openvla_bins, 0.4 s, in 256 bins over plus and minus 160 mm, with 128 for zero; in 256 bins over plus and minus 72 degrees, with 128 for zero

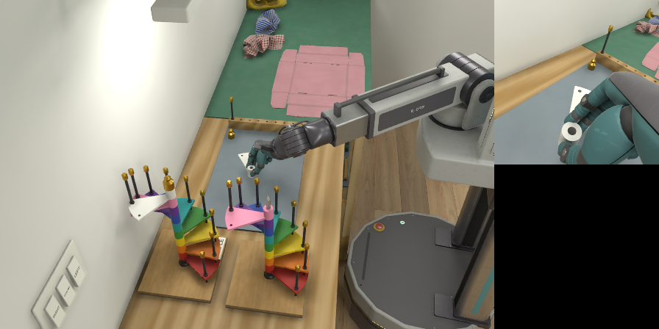R 15 11 1524, -40 74 55, -19 -65 74, 17, tips 15 27 122, 23 58 122, 7 58 123, -8 29 69, -16 30 59. Base. Camera 1966, -4 -74 -67

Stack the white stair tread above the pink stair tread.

129 107 71 127 105 108 3 129 131 127 128 126 128 128 126 127 128 128 125 128 129 128 128 128 128
